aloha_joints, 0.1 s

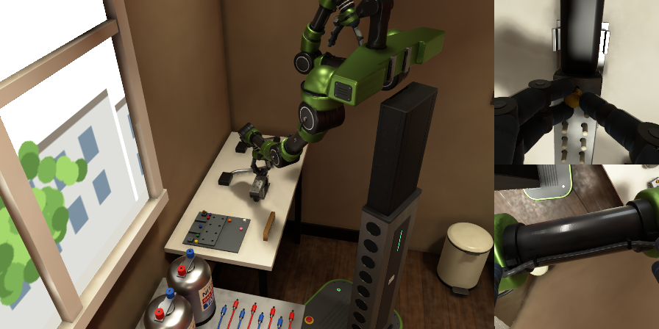R joints -5 79 126 -4 114 2, 276 -198 1626, 0 0 -100, 100 0 0, 126, tips 0 -75 146, 12 74 147, -12 74 147. L joints -17 33 52 26 -111 48, 579 23 967, 5 3 -100, -89 -45 -6, 4, tips 0 11 145, 12 -11 146, -12 -9 147. Torso joints 815. Base. Camera -663 1274 2261, 60 -56 -58, -71 -70 -5
[-0.305, 0.571, 0.915, 0.456, -1.935, 0.835, 0.03, 0.000, 0.011, 0.145, 0.012, -0.011, 0.146, -0.012, -0.009, 0.147, -0.091, 1.384, 2.204, -0.065, 1.998, 0.043, 1.00, 0.000, -0.075, 0.146, 0.012, 0.074, 0.147, -0.012, 0.074, 0.147, 0.815, 0.000, 0.000, 0.000]

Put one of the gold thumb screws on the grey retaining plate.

[-0.305, 0.573, 0.903, 0.454, -1.926, 0.829, 0.00, 0.000, 0.005, 0.142, 0.012, -0.006, 0.145, -0.012, -0.005, 0.145, -0.091, 1.384, 2.204, -0.065, 1.999, 0.043, 1.00, 0.000, -0.075, 0.146, 0.012, 0.074, 0.147, -0.012, 0.074, 0.147, 0.815, 0.000, 0.000, -0.001]
